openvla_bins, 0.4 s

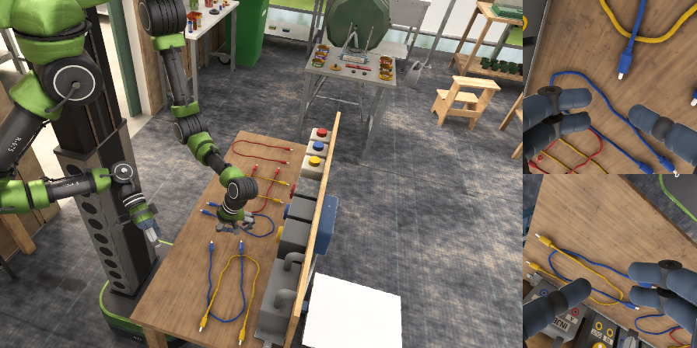R -324 214 1067, 26 80 54, -43 -40 81, 30, tips 0 -24 130, 12 23 131, -12 23 131. L -80 200 1222, 20 59 78, -95 31 1, 30, tips 0 24 129, 12 -23 131, -12 -23 131. Base. Camera 1895, 8 -74 -67

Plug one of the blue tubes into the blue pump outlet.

128 128 128 128 128 128 61 128 128 128 128 128 128 128 128 128 123 149 124 141 134 139 61 128 128 128 128 128 128 128 128 128 128 128 128
